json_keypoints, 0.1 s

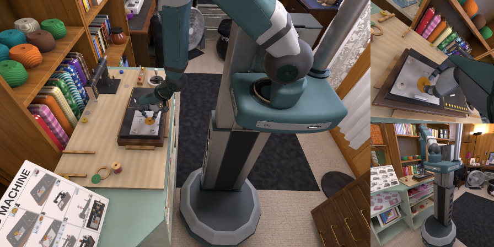R -42 -410 977, -1 -2 -100, -31 -95 2, 10, tips 14 28 124, 15 62 125, 7 45 64. Base. Camera 545 -262 1606, -66 1 -75, -2 100 2
{"arm": {"points": [-41.1, -407.0, 1097.2, -37.2, -395.5, 976.9, -46.6, -424.0, 977.6], "thumb": [14.4, 28.3, 123.7], "index": [15.3, 61.9, 125.1], "middle": [6.7, 44.9, 63.8]}, "base": [0.0, 0.0, 0.000]}

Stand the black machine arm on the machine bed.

{"arm": {"points": [-40.8, -406.8, 1113.8, -37.2, -395.6, 993.5, -46.4, -423.4, 994.2], "thumb": [14.9, 29.2, 123.7], "index": [15.2, 62.5, 125.1], "middle": [6.7, 43.4, 67.4]}}
